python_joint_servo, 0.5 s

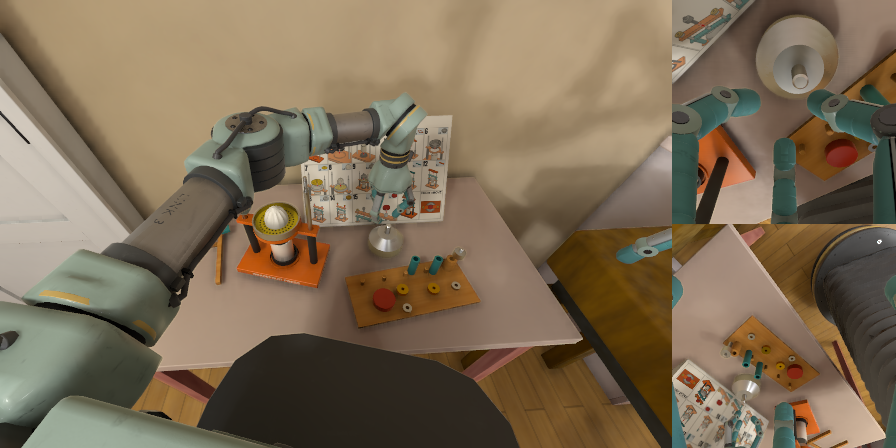R joints 126 73 -93 121 -120 143 46, 333 -371 340, 0 0 -100, -64 77 0, 142, tips 0 -82 147, 71 41 147, -71 41 147. L joints 90 3 -95 58 -119 103 -61, 594 -8 130, 0 0 -100, 11 -99 0, 40, tips 0 28 146, 24 -14 147, -24 -13 146. Torso joints 325. Base. Camera 104 14 599, 67 14 -73, 20 -98 0
right.servo_j([2.195, 1.269, -1.622, 2.114, -2.100, 2.501, 0.812])
right.gripper.move(0.142)
right.move_thumb(0.000, -0.082, 0.147)
right.move_index(0.071, 0.041, 0.147)
right.move_middle(-0.071, 0.041, 0.147)
left.servo_j([1.577, 0.046, -1.666, 1.007, -2.076, 1.800, -1.066])
left.gripper.move(0.040)
left.move_thumb(0.000, 0.028, 0.146)
left.move_index(0.024, -0.014, 0.147)
left.move_middle(-0.024, -0.013, 0.146)
torso.move(0.325)
base.move(0.000, 0.000, 0.000)

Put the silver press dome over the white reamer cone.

right.servo_j([2.195, 1.268, -1.621, 2.114, -2.099, 2.501, 0.814])
left.servo_j([1.554, -0.021, -1.673, 0.916, -2.079, 1.777, -1.077])
left.move_thumb(0.000, 0.028, 0.147)
left.move_index(0.025, -0.014, 0.146)
left.move_middle(-0.025, -0.014, 0.146)
